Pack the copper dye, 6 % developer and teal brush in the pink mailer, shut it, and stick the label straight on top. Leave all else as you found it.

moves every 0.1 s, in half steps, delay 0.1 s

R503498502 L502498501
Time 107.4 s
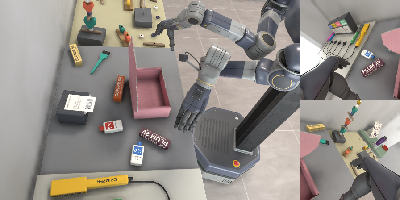C553 R534675467498600498442500581096t515488623i521606624m504606625r487607622l472604602e626646435 L549676368498600501548500588096t515512623i521394624m504394625r487393622l472396602e585681436

hold
Li501500500r500511501l500502501
Li502500500m501500500r500542494l502524507
Lm502500500r502564467l506554496
L503498502i502500500m502500500r503553447l507562468
R502500501 Lr502525453l504540454
Lr501504475l502513464
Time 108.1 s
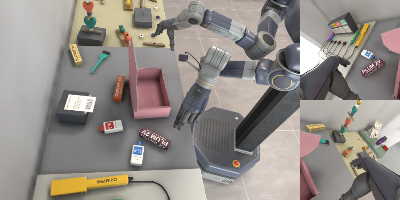C553 R534675467498600499442500581096t515488623i521606624m504606625r487607622l472604602e626646435 L549676368498600502548499588096t515512623i523394624m505394625r488448605l476435606e585681436

hold
Lr500500498
Lr500500498l501500498
Ri501500500r500489501l500498501
Ri502500500m501500500r500458494l502476507 Ll500500498
Rm502500500r502436467l506446496 Ll500500498
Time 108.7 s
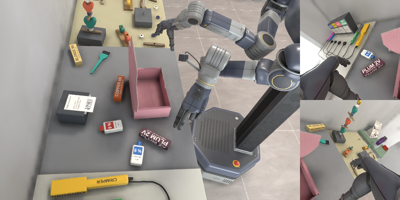C553 R534675467498600499442500581096t515488623i521606624m504606625r487605622l472604602e626646436 L549676368498600502548499588096t515512623i524395624m506394625r490460566l479461562e585681436

Rm502500500r503447447l507438468
Ri501500500r502475452l504460454
Ll500500499
Rl501500485
Rr500500498l501500497
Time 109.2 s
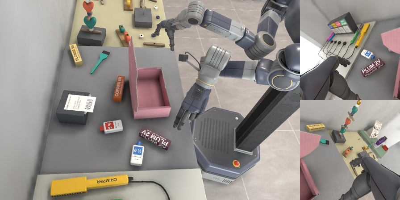C553 R534675467498600499442500581096t515488623i524605624m506606625r490540569l478538566e626646436 L549676368498600502548499588096t515512623i524395624m506394625r490460566l479461560e585681436

R503492502l501500498 L502492501
R503478502e497480501 L502478501e500482500
R502462501l500500498e497464501 L503462502e502464501
R503454499l500500498e497456501 L504454501e502458501
R504458501e497458501 L504456501e500460500
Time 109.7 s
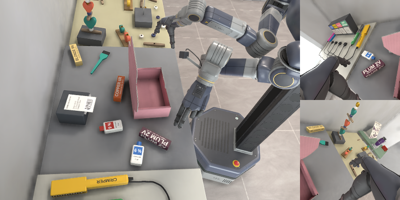C553 R534670467498600499442500581096t515488623i524605624m506606625r490540567l479539562e626641436 L549671368498600502548499588096t515512623i524395624m506394625r490460566l478461560e585676436

R503466502e499466502 L502466501e503468499
Re497482501 L501482503e504484501
R502496501
hold
hold
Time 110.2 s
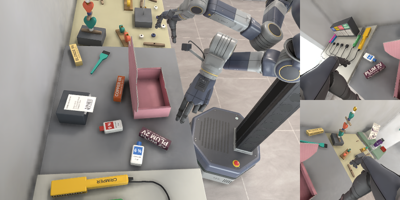C553 R534664467498600498442500581096t515488623i524605624m506606625r490540567l478539560e626634435 L549664368498600502548500588096t515512623i524395624m506394625r490460566l478461560e585670436

hold
hold
L500494500499500502500
L496486499497502505500
L488476499496502509500e492500487
L482464498494504513500e487502479
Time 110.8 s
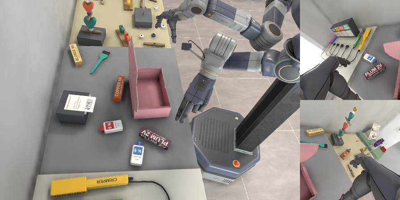C553 R534664467498600499442500581096t515488623i524605624m506606625r490540567l478539560e626634435 L548663368497600501548501588096t515512623i524395624m506394625r490460566l478461560e585669436

L475456498493506514500e483500474
L472446498491506518500e482500469
L471438500488508521500e481500463
L469430503486510522500e479498460
L468426508484512521500e478498454
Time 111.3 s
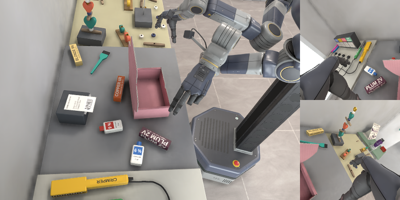C553 R534664467498600498442500581096t515488623i524605624m506606625r490540567l478539560e626634435 L540650367481598493552516584096t515512623i524395624m506394625r490460566l478461560e580669428

L469424511481514521500e478498447
L469422513478514519500e480498443
L471424522474516517500e482496437
L472432527474518514500e485496432
L475442531474518509500e487496429
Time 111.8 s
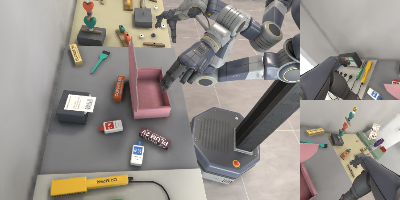C553 R534664467498600498442500581096t515488623i524605624m506606625r490540567l478539560e626634435 L530629370463590478557541571096t515512623i524395624m506394625r490460566l478461560e574668413

L475454534472518506500e491494427
L476470537471516500500e495496425
L476486537470516494500e499494425
L476502532471516490500e504492426
L478516526473514487500e508490423
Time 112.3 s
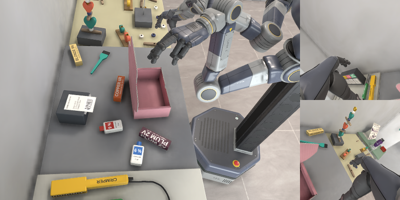C553 R534664467498600498442500581096t515488623i524605624m506606625r490540567l478539560e626634435 L522618378456581461566559547096t515512623i524395624m506394625r490460566l478461560e572666393

L481532518474510481500e511490426
L483546511477508477500e515490431
L488556504478506476500e520490434
L492564494479504474500e521490440
L497568486483500472500e521492447
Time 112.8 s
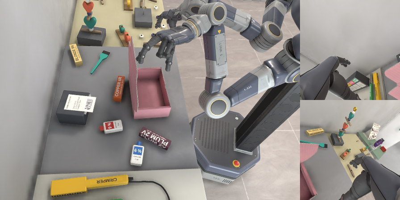C553 R534664467498600499442500581096t515488623i524605624m506606625r490540567l478539560e626634435 L516629381467576444580553526096t515512623i524395624m506394625r490460566l478461560e575663373

L502568479486498474500e523488448
L506566477488498475500e524490453
L509562475489498476500e521492461
L513554477491496477500e517494471
L513546477493496481500e516490472
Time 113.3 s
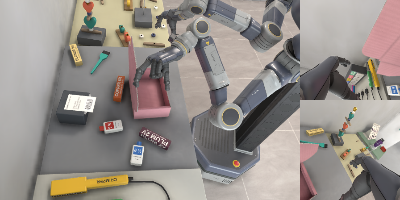C553 R534664467498600498442500581096t515488623i524605624m506606625r490540567l478539560e626634435 L517646376486574434591537521096t515512623i524395624m506394625r490460566l478461560e582660359

L512536482496496485500e514494478
L512526486498496489500e509498487
L508516491498498492500e506498492
L505506496
hold
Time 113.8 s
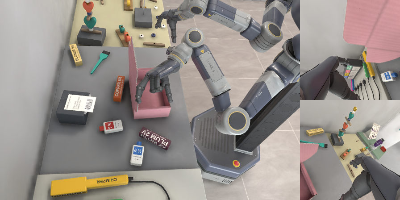C553 R534664467498600499442500581096t515488623i524605624m506606625r490540567l478539560e626634435 L520658369500571430595523523096t515512623i524395624m506394625r490460566l478461560e585659354

hold
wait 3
L505496503
hold
L503496502
hold
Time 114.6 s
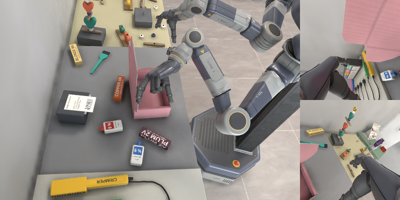C553 R534664467498600499442500581096t515488623i524605624m506606625r490540567l478539560e626634435 L520658369500571430595523523096t515512623i524395624m506394625r490460566l478461560e585659354

hold
R496502509502500504500t500504501i500493501m500496500
R488506518504502508500t500512501i500485501m500488500
R476514532507504514500t500511501i500486501m500488500
R467520546513504521500t500513500i500489500m500488500
R458526559517504526500t500505500i500496500m500495500
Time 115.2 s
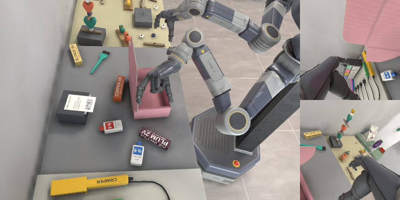C553 R532665470494600501442496582087t515495624i524594626m506599625r490540567l478539560e625637436 L520658369500571430595523523096t515512623i524395624m506394625r490460566l478461560e585659354

R450530568519506532500t500506500i500497500m500495500
R448532571520506535500t500504500i500499500m500499500
R451532570519506537500t500510500i500497500m500496500r500501498l501500498
R456532569518506538500t500503500i500499500m500498500r500500499l501500499
R460530567518504538500t500499500i500501500m500498500
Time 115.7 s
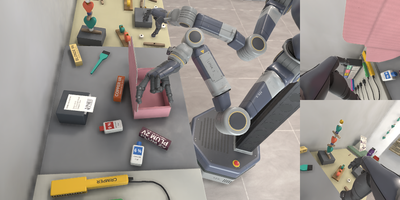C553 R516674490465591520454464581066t515507624i524587626m506590625r490540566l478539560e622655442 L520658370500571430595523523096t515512623i524395624m506394625r490460566l478461560e585659354

R467526564516502537500i500501500r500500501
R473524559516500537500
R482522553514498536500
R489518545512494537500
R497512537512488537500
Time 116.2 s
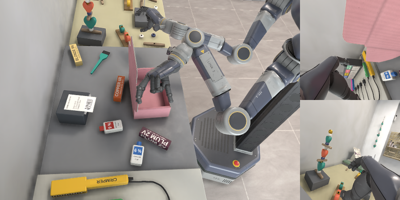C553 R505680507436569534472438574066t515507624i524587626m506588625r490540566l479539559e622677456 L520658370500571430595523523096t515512623i524395624m506394625r490460566l478461560e585659353

R502510530511484534500
R504508519511480531500
R506506513510476528500
R506504509508472524500
R506502506504470519500
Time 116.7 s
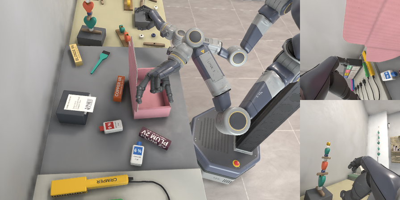C553 R504682514414543527482424562066t515506624i524587626m506588625r490540566l479539559e629695474 L520658370500571430595523523096t515512623i524395624m506394625r490460566l478461560e585659353

R506502506503468514500
R507500507501466510500
R506498509497466505500
R505498511493466500500
R506496513492470494500
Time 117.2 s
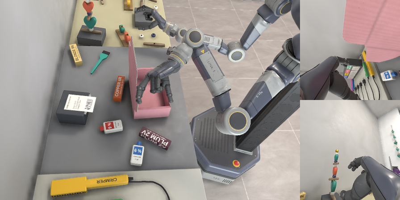C553 R504683514405532500473420554066t515506624i524587626m506588625r490540566l479539559e636702492 L520658370500571430595523523096t515512623i524395624m506394625r490460566l478461560e585659353

R506496516491474492500
R506494516489476491500
R507496519489478488500
R509494523488478485500
R513494528486476481500
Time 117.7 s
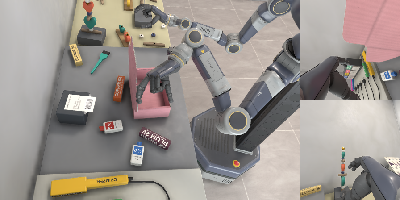C553 R505683517412539473453428551066t515506624i524587626m506588625r490540566l479539559e637703510 L520658370500571430595523523096t515512623i524395624m506394625r490460566l478461560e585659353

R518492534484476477500
R524490540484478473500
R532490543486482471500
R537490546487484469500
R545490552489488466500
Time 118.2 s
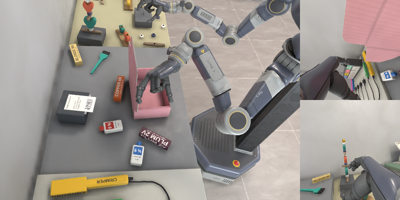C553 R511682526430551450429449548066t515506624i524587626m506588625r490540566l479539559e636700522 L520658370500571430595523523096t515512623i524395624m506394625r490460566l478461560e585659353

R553488554490494465500
R562488555491498463500
R568488557494500462500
R564490552497502465500e498474547
R553492543500502471500
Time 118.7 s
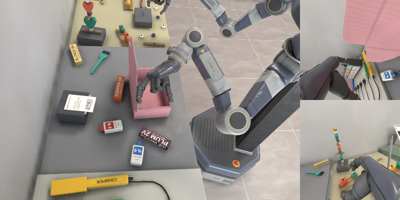C553 R527679541453566441414481548066t515506624i524587626m506588625r490540566l479539559e634695532 L520658370500571430595523523096t515512623i524395624m506394625r490460566l478461560e585659353

R539494531502502479500
R527494518499502487500
R512496508
R503498502501500498500
hold
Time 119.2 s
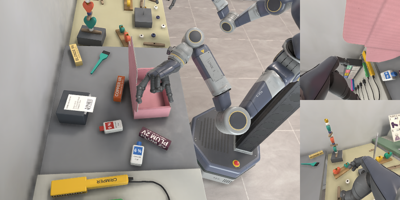C553 R537678548463572442414496550066t515506624i524587626m506588625r490540566l479539559e634691539 L520658370500571430595523523096t515512623i524395624m506394625r490460566l478461560e585659353

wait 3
R503498499
hold
R503498499
hold
hold
B501500504
B503500515
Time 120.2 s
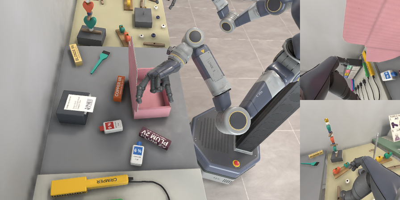C553 R537678548464573442413496550066t515506624i524587626m506588625r490540566l479539559e634691539 L521657370500571430595523523096t515512623i524395624m506394625r490460566l478461560e585659353

B506499530
B509499544
B512499555
B514498563
B515498568
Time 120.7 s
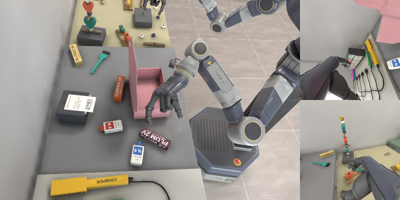C553 R521678531471573438408496538066t515506624i524587626m506588625r490540566l479539559e618691535 L528657352509571430591523535096t515512623i524395624m506394625r490460566l478461560e594659344

B515499569
L504498501 B514499565
B512499558
B510499548
B507499535
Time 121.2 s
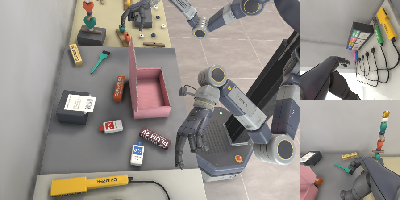C553 R495678490489573433401496512066t515506624i524587626m506588625r490540566l479539559e590691521 L550658319528571435578523558096t515512623i524395624m506394625r490460566l478461560e614659330

B504499521
hold
R503498502
hold
hold
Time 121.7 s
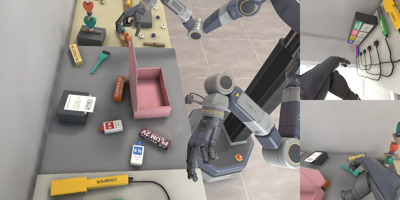C553 R492678481493573432400496507066t515506624i524587626m506588625r490540566l479539559e583691516 L556657314531571437575523562096t515512623i524395624m506394625r490460566l478461560e621659327

hold
R498502499503498499500 L494504501501504498500t500494501i500510501m500507500
R496506499504496501500 L485508504504506498500t500488501i500515501m500512500
R491516499507492500500 L471518507507512497500m500512500
R486524496511488498500 L458528513508518496500t500494500i500504500m500505500
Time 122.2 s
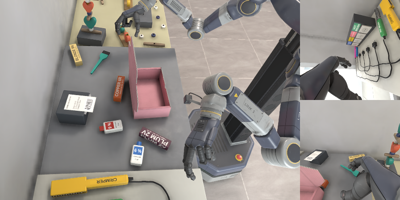C553 R491679481494574433400496505066t515506624i524587626m506588625r490540566l479539559e582691516 L554659314530572437576521561090t515507624i524404626m506400625r490460566l478461560e620659328

R481532492516484498500 L446538519509524494500t500495500i500501500m500505500
R478538493518482498500 L438548528512530493500t500493501i500503500m500503500
R480534494516484498500 L437554537512534493500t500497500i500501500
R484528494513486499500 L436556542511534495500e487516516
R489520498510492499500 L440558544511534495500e486512514
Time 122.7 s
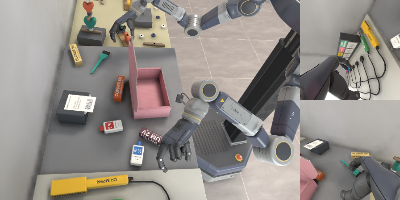C553 R486688480505583444400499490066t515506624i524587626m506588625r490540566l479539559e577686516 L538670320520576438590511542071t515496625i524411625m506408625r490460566l478461560e616663332

R496512499507496500500 L440560547512532493500
R500506500 L443562549513532494500
L448562552513534494500
L454564551512534496500
R503498499 L458564549511532498500
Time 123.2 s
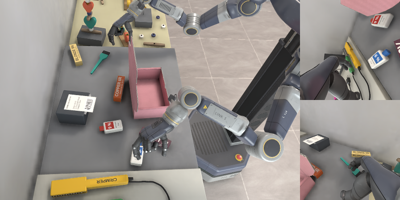C553 R484692480508586449401500486066t515506624i524587626m506588625r490540566l479539559e575684516 L519690335505583444600501509073t515497624i524410626m506409625r490460566l478461560e612668337

L465558542510528499500
L472548532509522501500e496510509
L481534518506516502500
L487520508502510501500
L495508504
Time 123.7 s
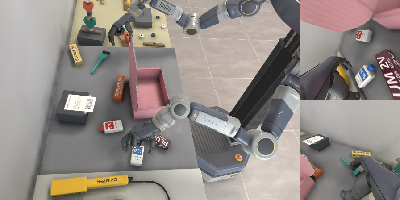C553 R484692479507586449401500486066t515506624i524587626m506588625r490540566l479539559e575684516 L510704344494586450599500488073t515497624i524410626m506409625r490460566l478461560e611672340

hold
L502498501502500501500
hold
L503500499t500495500i500504500m500504500
L503506499t500494500m500505500
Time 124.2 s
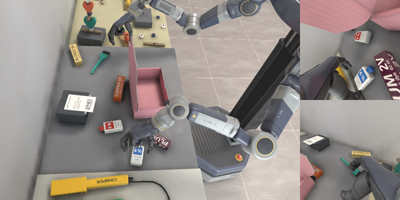C553 R484692479507586449401500486066t515506624i524587626m506588625r490540566l479539559e575684516 L509704345493587451599500487073t515497624i524410626m506409625r490460566l478461560e611672341

L503514499t500494500i500504500m500505500
L503524499t500495500i500505500m500505500
L503532499t500495500m500505500
L502534501t500495500i500505500m500505500
L502532501t500496500i500505500m500505500
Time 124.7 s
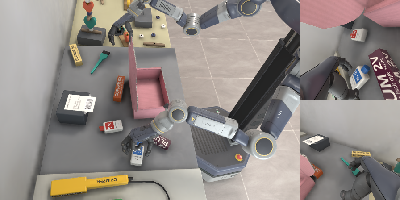C553 R484692479507586449401500486066t515506624i524587626m506588625r490540566l479539559e575684516 L509711345493587451599500487057t515489624i524417625m506417625r490460566l478461560e612675342

L501522498t500496500i500505500m500505500
L503514499t500496500i500505500m500505500
Lt500496500i500505500m500505500
Lt500496500i500505500m500505500
Lt500496500i500505500m500505500
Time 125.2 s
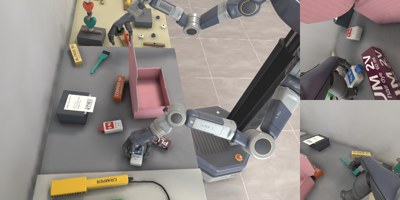C553 R484692479507586449401500486066t515506624i524587626m506588625r490540566l479539559e575684516 L509715345493587451599500487044t515483624i524424626m506424625r490460566l478461560e613677343

Lt500501500i500501500m501500500
Lt500495499i500502499m500502499
Lt501490499i500504499m500504499r500500497l501500497
Lt501486498i499506499m500506498
Lr500500497
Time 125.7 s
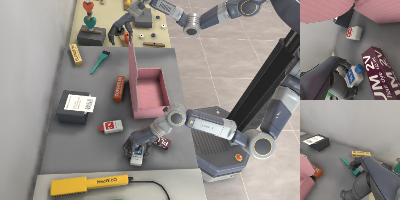C553 R484692479507586449401500486066t515506624i524587626m506588625r490540566l479539559e575684516 L509715345493587451599500487041t515482624i524425625m506426625r490460565l479461558e613677343

L502496501t501487498i499508499m500507498r500500497l501499497
L500492500r500500497
L500480500
L503468499r500500497l500500498
L503460499
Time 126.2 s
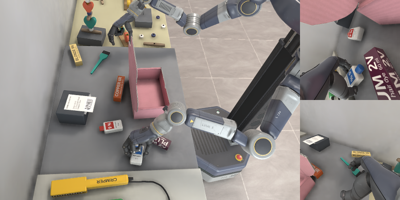C553 R484692479508586449401500486066t515506624i524587626m506588625r490540566l479539559e575684516 L509713345493587451599500487040t515482624i524426625m506426625r490460561l479460555e613676343

L502458501e491478489
L502466501i500507499r500499498l500499498
L503476499
hold
hold
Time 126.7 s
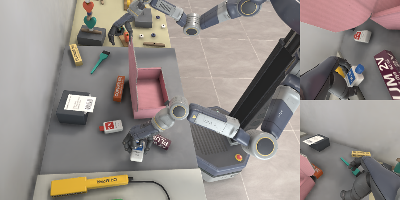C553 R484692479507586449401500486066t515506624i524587626m506588625r490540566l479539559e575684516 L509705344493587451599500487040t515482624i524426625m506426625r490460558l479460552e611672340

L502498501r500499499l500499499
hold
hold
Lr499498499
L503498499
L504500498
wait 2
L502498501
hold
L503496502500502500500
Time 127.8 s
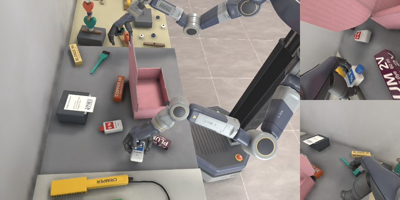C553 R484692479507586449401500486066t515506624i524587626m506588625r490540566l479539559e575684516 L509705344493587451599500487040t515482624i524426625m506426625r490457556l478458551e611672340

L508492506497506501500
L518484512497510501500
L532472521497516501500
L543458533498520503500
L552450544498524503500
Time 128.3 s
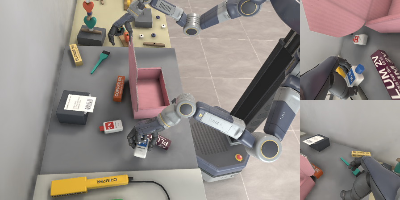C553 R484692479508586449401500486066t515506624i524587626m506588625r490540566l479539559e575684516 L513701347489586450598500479040t515482624i524426625m506426625r490457556l478458551e615673339

L554452560499528502500e527496484
L548460575501526503500e516496491
L539472586502524501500
L527486593503520499500
L515492597503518499500
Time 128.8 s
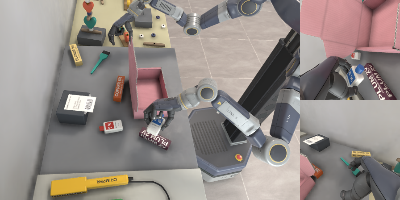C553 R484692479507586449401500486066t515506624i524587626m506588625r490540566l479539559e575684516 L525690368474585454589503454040t515482624i524426625m506426625r490457556l478458551e621674336

L506496600503520499500e461496519
L497498599502520497500e451490523
L488498598502520497500e444486530
L480508592502522497500e448488531
L475526584503526495500
